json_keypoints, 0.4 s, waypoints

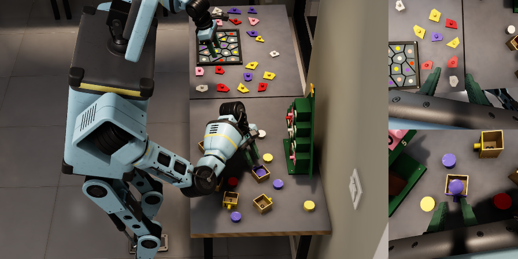R 469 -46 51, 37 -34 -86, -67 -74 0, 30. L 346 398 202, 33 -9 -94, -25 -97 0, 51. Base. Camera 283 -1342 1639, -1 67 -74, 100 -1 -3
{"right": {"points": [424.0, -5.2, 155.0, 485.4, -27.7, 51.3, 452.0, -64.6, 51.5]}, "left": {"points": [307.1, 408.9, 314.8, 337.5, 364.2, 202.0, 355.5, 432.6, 201.9]}, "base": [0.0, 0.0, 0.000]}

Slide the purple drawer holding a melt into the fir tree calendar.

{"right": {"points": [426.9, 23.6, 147.1, 482.8, -23.1, 48.6, 439.9, -48.3, 48.8]}, "left": {"points": [307.1, 408.9, 314.9, 337.5, 364.1, 202.1, 355.5, 432.5, 202.0]}}
